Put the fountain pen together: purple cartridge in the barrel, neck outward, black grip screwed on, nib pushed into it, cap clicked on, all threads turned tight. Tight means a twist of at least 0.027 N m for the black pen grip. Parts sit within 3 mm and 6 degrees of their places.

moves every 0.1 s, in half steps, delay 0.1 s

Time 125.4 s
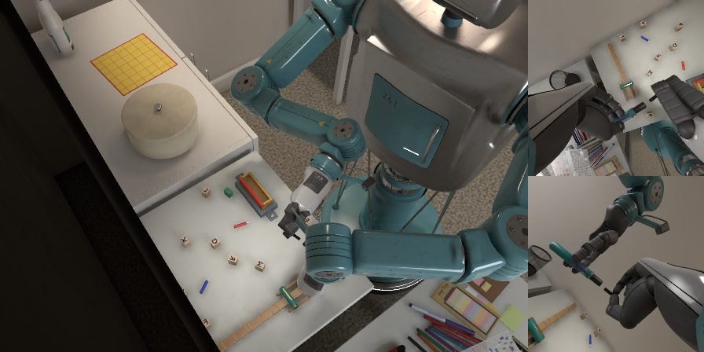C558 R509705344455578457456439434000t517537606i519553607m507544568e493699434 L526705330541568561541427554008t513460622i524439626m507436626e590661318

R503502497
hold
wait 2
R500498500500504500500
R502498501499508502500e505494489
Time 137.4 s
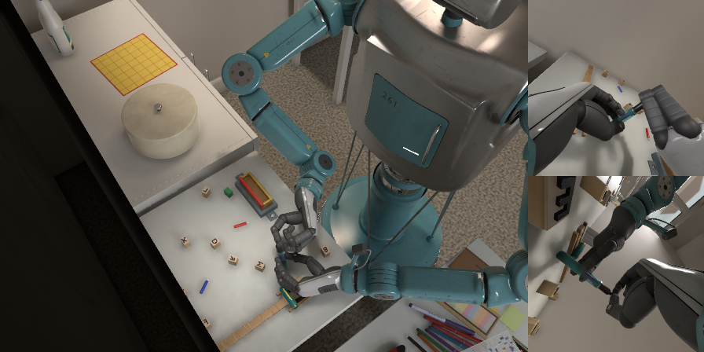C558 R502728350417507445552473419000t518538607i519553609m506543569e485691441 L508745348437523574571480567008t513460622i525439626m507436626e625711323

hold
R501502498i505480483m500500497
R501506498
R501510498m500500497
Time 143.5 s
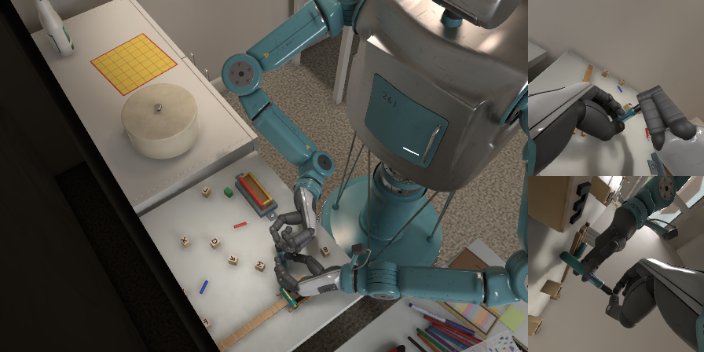C558 R502729350417507445551473419000t518538607i519554608m506543574e485692441 L508745349437523574571480567008t513460622i525438626m507436626e625711323

R500500500t500504500
Rt500504500
Rt500501499i500497499m500500499
Rt501502497i501495497m500500497
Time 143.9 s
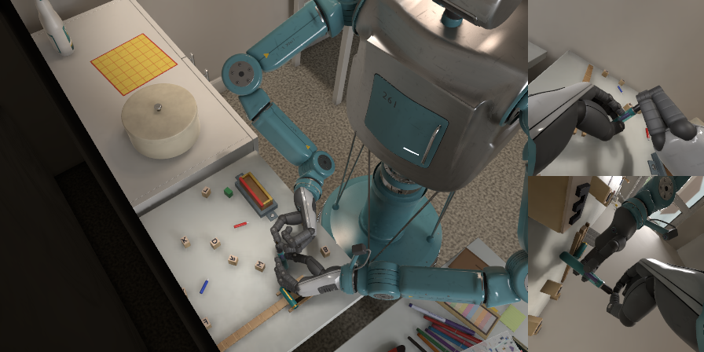C558 R502729350417507445551473419000t518541607i519557609m506543574e485692441 L508745349437523574571480567008t513460622i525438626m507436626e625711323

hold
Ri501495498m500500497
Rt500504498m500500497
R500498500m500500497
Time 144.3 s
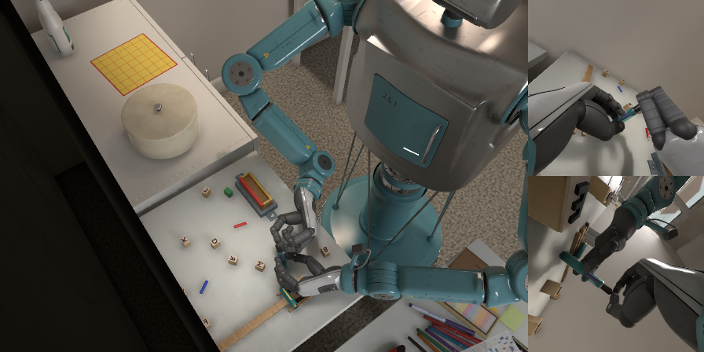C558 R502728350417507445551473419000t518539606i519555608m506543570e485692441 L508745349437523574571480567008t513460622i525439626m507436626e625711323

R500496500m500500497
hold
Rm500500497
hold
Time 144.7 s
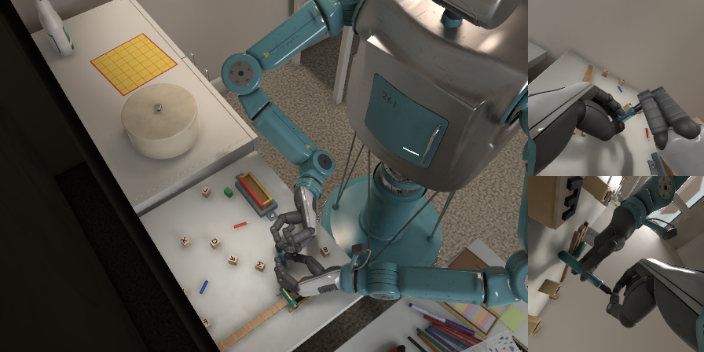C558 R502728350417507445551473419000t518539606i519555608m507544567e485691441 L508745349437523574571480567008t513460622i525438626m507436626e625711323

hold
Rt500502499i500498499
Rt501500500i500499500m500500501
Rt500499500i500501500
Rt500498500i500502500
Rt500497500i500503500
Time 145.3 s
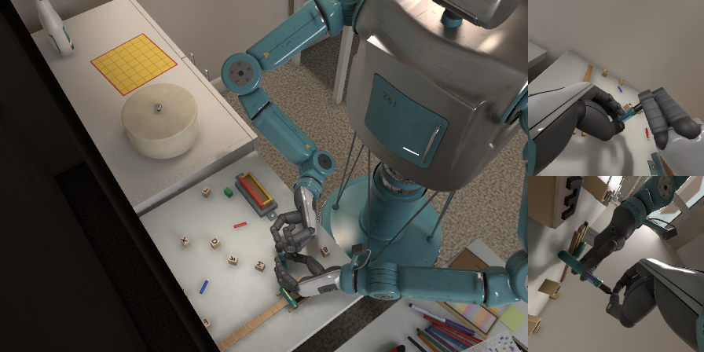C558 R502728351417507445551473419000t518539606i519555608m507543566e485691441 L508745349437523574571480567008t513460622i525438626m507436626e625711323

Rt500495500i500505500m500500502
Ri499505500m500500504
Rt500497500m500500506
Rt500498500
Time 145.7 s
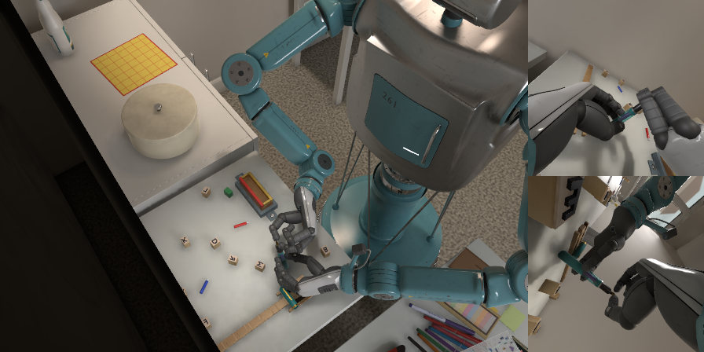C558 R502728351417507445551473419003t518534606i518561608m507543570e485691441 L508745349437523574571480567008t513460622i525439626m507436626e625711323

Ri500500499m500500503
R496502498m500500502
R491506496
R491506496
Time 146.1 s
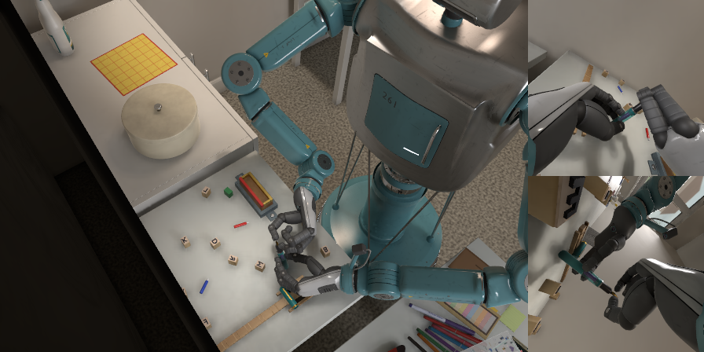C558 R501728350417507445552473419004t518533606i518561608m507543574e485692441 L508745349437523574571480567008t513460622i525439626m507436626e625711323

hold
hold
hold
Rt500505500i500495500
hold
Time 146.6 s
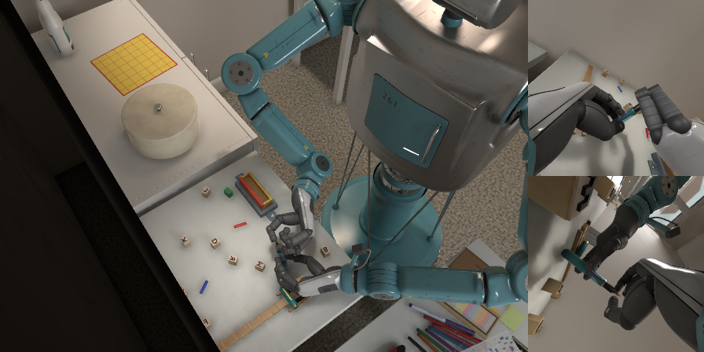C558 R501729350417507445552473419003t518534606i518560608m507543574e485692441 L508745349437523574571480567008t513460622i525439626m507436626e625711323

hold
Ri500501500
Ri500501500
Rt500501500
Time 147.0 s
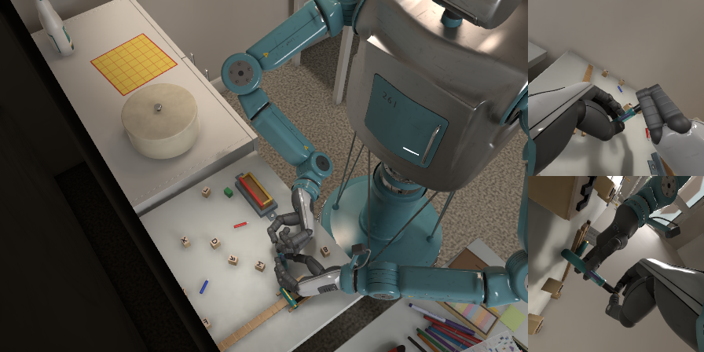C558 R501729350417507445551473419000t518538606i518558608m507543574e485692441 L508745349437523574571480567008t513460622i525438626m507436626e625711323

Rt500502500
Rt500504500
hold
Rt500500499i500498499
Rt501501498i501496498m500500498
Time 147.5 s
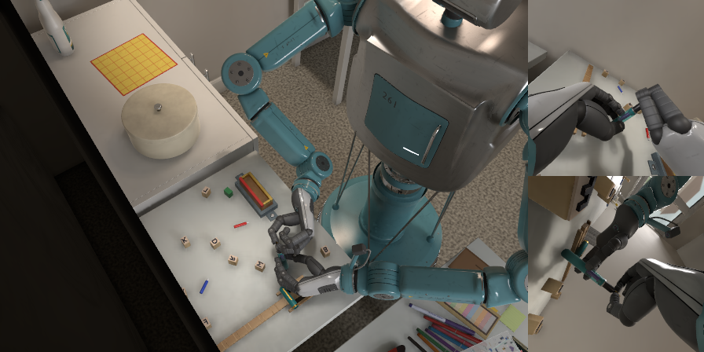C558 R501729350417507445552473419000t518540607i518558608m507543574e485692441 L508745348437523574571480567008t513460622i525438626m507436626e625711323

Rm500500497
Rm500500497
Rt500502499m500500497
Rm500500497
Rm500500497
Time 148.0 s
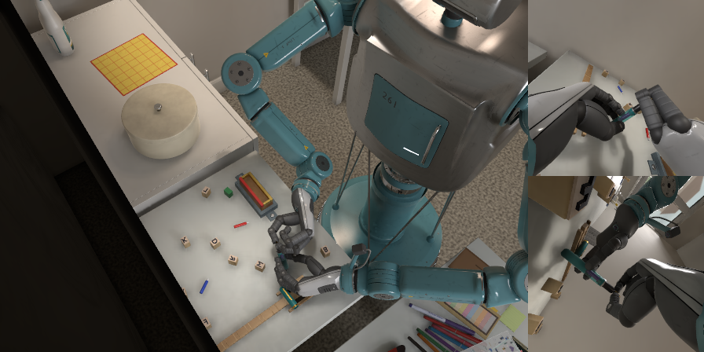C558 R501729350417507445551473419000t518540606i519557607m507543570e485692441 L508745349437523574571480567008t513460622i525439626m507436626e625711323

Rm500500497
Rm500500497
hold
R498498499
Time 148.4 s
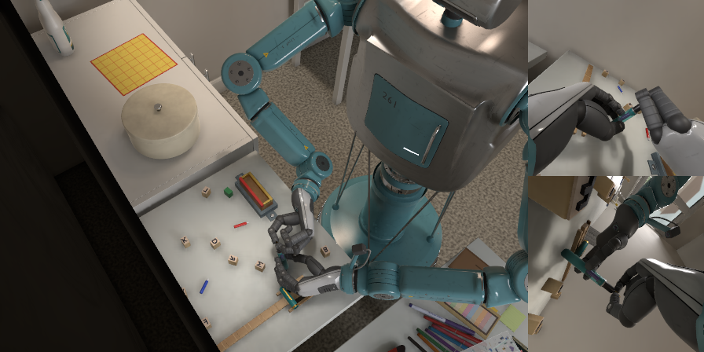C558 R501729350417507445551473419000t518540606i519557607m507543566e485692441 L508745349437523574571480567008t513460622i525439626m507436626e625711323

Rm500501498
hold
R500498500
hold
hold
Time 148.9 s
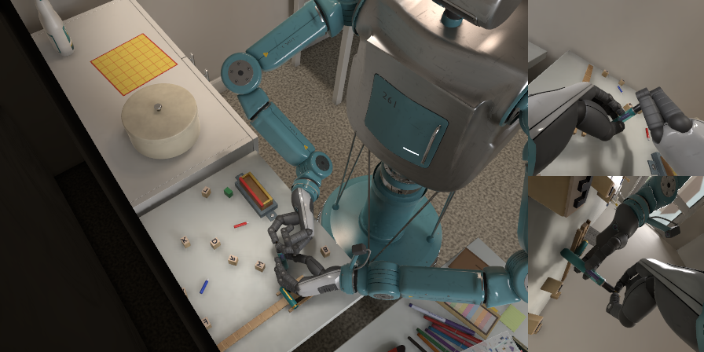C558 R501728350417507445552473419000t518540606i519557607m507544564e485691441 L508745349437523574571480567008t513460622i525439626m507436626e625711323

Rt500501499i500499499
Rt499500500i500500501
Rt500499500i500501500
Rt500498500i500502500
Rt500497500i500503499
Rt500497500i500503500
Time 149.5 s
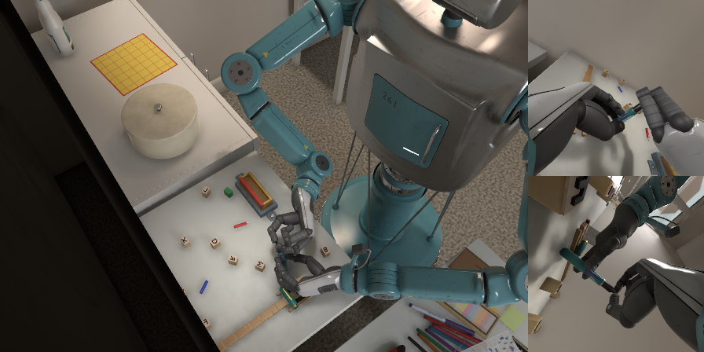C558 R501728350417507445551473419000t518537606i519559607m507544564e485691441 L508745349437523574571480567008t513460622i525439626m507436626e625711323

Rt500491501i499508500m500499504
Rt500491501i499506500m500500506
Rm500499507
Rt499497500m500500506
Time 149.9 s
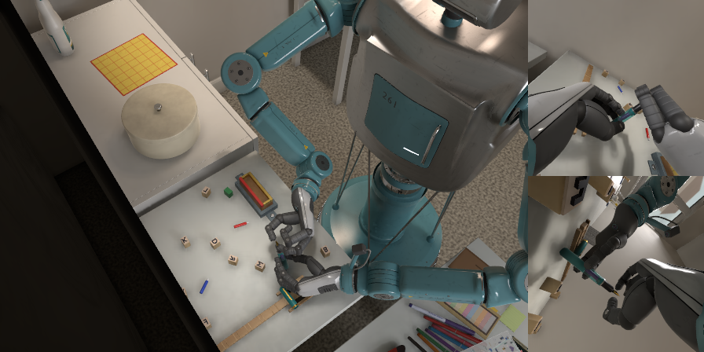C558 R501728350417507445552473419011t518529607i518566607m507544570e485691441 L508745349437523574571480567008t513460622i525439626m507436626e625711323

R502500501
R505498504i499501501
R511490509m500500501 L502502501
R517476516 L502496501
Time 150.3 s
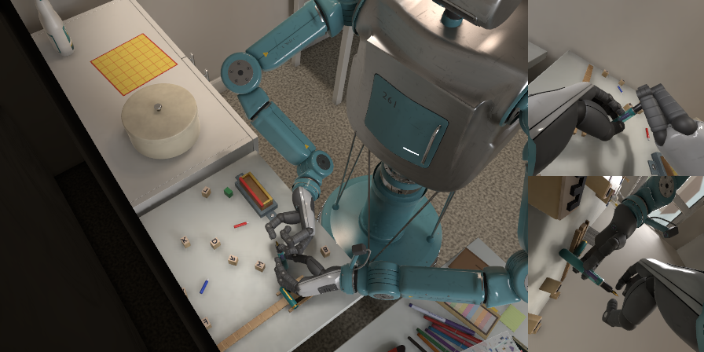C558 R502727351417507445551473419012t517528607i517567608m507544573e485691441 L508745349437523574571480567008t513460622i525439626m507436626e625711323

R520460519e490480503 L503486499
R521444522e488472504 L501470498
R517440516499504493500e491476501 L505458489501500498500
R510450506499512482500e498488495 L511450479503500493500
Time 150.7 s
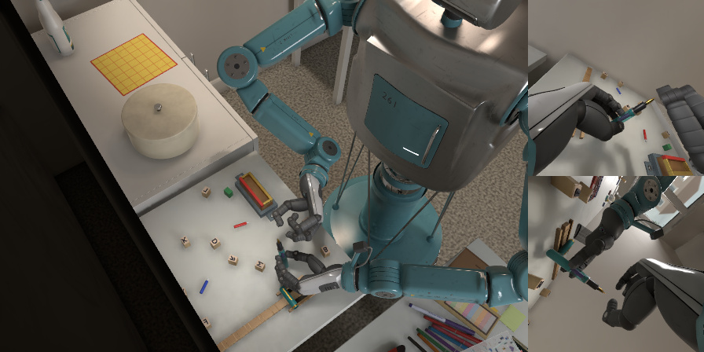C558 R506717355417509446550472418012t517528607i517567608m507543574e483687442 L509739348437524574571479567008t512460622i525439626m507436626e627710322

R502468494499520471500e507502488 L520444461505500489500
R495486485499526461500e515514480 L528438447506500485500
R489496478497530454500e521520476 L531434439508500481500
R486500477498530452500e521522476 L533436436508500480500
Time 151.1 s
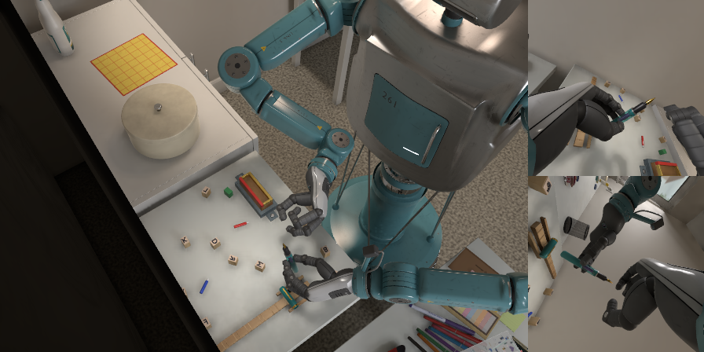C558 R505714353414531461526461412012t517528607i517567608m507543574e485689439 L514727338439527575568469567008t512460622i525439626m507436626e631696314

R486500477498530452500e521518476 L533434436508500481500
R486502477499532450500e521516476 L534434436508500481500
R484502476499532450500 L530436441509500482500
R488508476498532452500 L528444447509500484500
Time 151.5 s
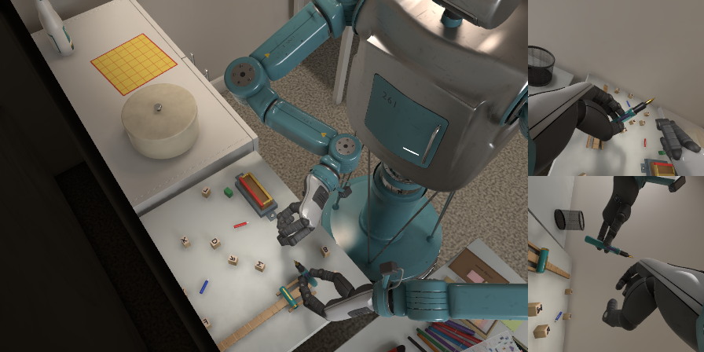C558 R502715349424561479490457410012t517528607i517567608m507543574e490692433 L521713324443531576562456565008t512460622i525439626m507436626e636684310

R493520474498530452500 L520460461505500489500
R499534470496530451500 L512478477502500494500
R503546467496532451500 L504490491
R505552465498532452500 L502496496501500498500
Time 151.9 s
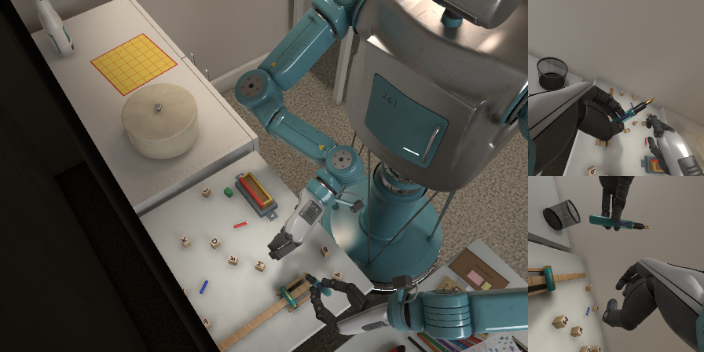C558 R502722343447584493455465418012t517528607i517567608m507543574e497698427 L524708319445532577560451563008t512460622i525439626m507436626e638681309

R507552466498530452500
R507554466498530452500e538514475
R506554468497530454500e532504474
R506552470497528454500e521492476
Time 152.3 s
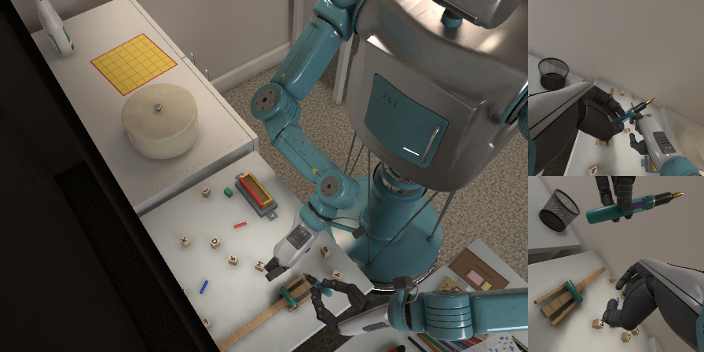C558 R505734336478598500429484431012t517528607i517567608m507543574e506701421 L524707318445533577559451563008t512460622i525439626m507436626e638681309

R506544474497524460500e510484480
R503530482498518473500e504480484
R502518490500510485500e499486491
R502508496499504493500e499494497
